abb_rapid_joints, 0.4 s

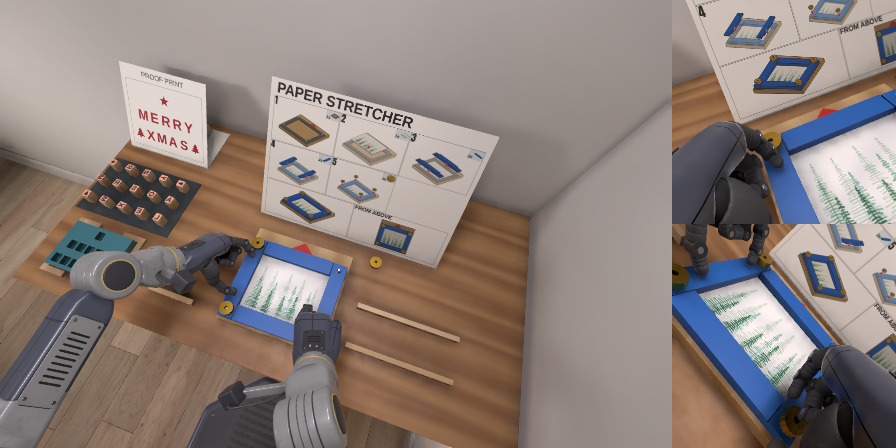R joints -37 -19 0 108 -13 -54 21, 331 -51 839, 0 0 -100, 94 33 0, 23, tips 17 20 107, 17 73 107, 7 43 74, -10 40 66, -22 39 59. L joints 3 -11 2 100 31 -55 -8, 412 126 847, -1 -43 -90, -100 3 0, 44, tips 16 -7 124, 15 -89 124, 7 -43 74, -10 -40 66, -21 -39 59. Torso joints 686. Base. Camera 261 -104 1470, 45 12 -88, 33 -94 4
T_ROB_R: MoveAbsJ [-36.8,-19.0,0.4,108.5,-12.7,-54.5,21.3], vmax, fine, tool0;
T_ROB_R: g_MoveTo 23.5;
T_ROB_R: Set_thumb [16.7,19.9,106.7];
T_ROB_R: Set_index [16.7,73.4,107.3];
T_ROB_R: Set_middle [6.6,43.3,74.2];
T_ROB_R: Set_ring [-9.7,40.2,65.6];
T_ROB_R: Set_little [-21.7,39.2,59.1];
T_ROB_L: MoveAbsJ [2.9,-11.5,2.2,99.8,30.6,-54.6,-8.1], vmax, fine, tool0;
T_ROB_L: g_MoveTo 44.2;
T_ROB_L: Set_thumb [16.4,-7.0,124.0];
T_ROB_L: Set_index [14.7,-89.1,123.8];
T_ROB_L: Set_middle [6.6,-43.4,73.7];
T_ROB_L: Set_ring [-10.3,-40.3,65.7];
T_ROB_L: Set_little [-21.4,-39.3,59.5];
Set_torso [686.0];
Set_base [0.0,0.0,0.0];

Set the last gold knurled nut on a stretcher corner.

T_ROB_R: MoveAbsJ [-36.6,-18.1,0.3,114.5,-11.7,-61.1,19.5], vmax, fine, tool0;
T_ROB_R: g_MoveTo 23.8;
T_ROB_R: Set_thumb [16.2,20.2,107.3];
T_ROB_R: Set_index [17.0,73.6,108.1];
T_ROB_R: Set_middle [6.6,43.3,73.5];
T_ROB_R: Set_ring [-9.7,40.2,65.4];
T_ROB_R: Set_little [-21.5,39.2,59.2];
T_ROB_L: MoveAbsJ [2.9,-11.7,2.3,99.5,30.8,-54.1,-8.8], vmax, fine, tool0;
T_ROB_L: g_MoveTo 47.4;
T_ROB_L: Set_thumb [12.4,-4.0,123.0];
T_ROB_L: Set_index [14.6,-89.6,123.8];
T_ROB_L: Set_middle [6.6,-43.4,73.8];
T_ROB_L: Set_ring [-10.4,-40.4,65.6];
T_ROB_L: Set_little [-21.2,-38.5,59.5];
Set_base [0.1,0.0,0.0];
